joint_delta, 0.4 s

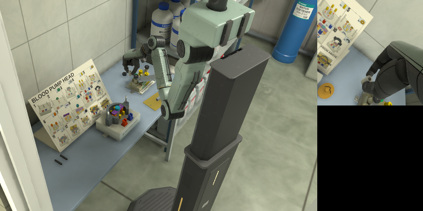R joints 22 7 124 24 -98 -31, 540 -77 219, 4 0 -100, 94 33 4, 3, tips 20 41 148, 21 72 150, 8 55 76, -14 51 68. Torso joints 784. Base. Camera -523 811 1257, 50 -54 -68, -67 -74 10

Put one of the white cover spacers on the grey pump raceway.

R473448570583432426497t501510497i501490497m500500500r500500500 B500500500
